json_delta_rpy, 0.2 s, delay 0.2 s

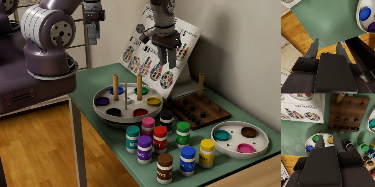R 519 -124 178, 17 2 -99, 13 -99 0, 33. L 410 198 200, 1 0 -100, -67 -74 0, 60. Base. Camera -275 -1000 704, 53 69 -48, 79 -61 0

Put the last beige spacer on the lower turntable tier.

{"right": {"position": {"x": 42.3, "y": -16.0, "z": -7.9}, "rotation": {"roll": -0.3, "pitch": 0.2, "yaw": -1.5}}}
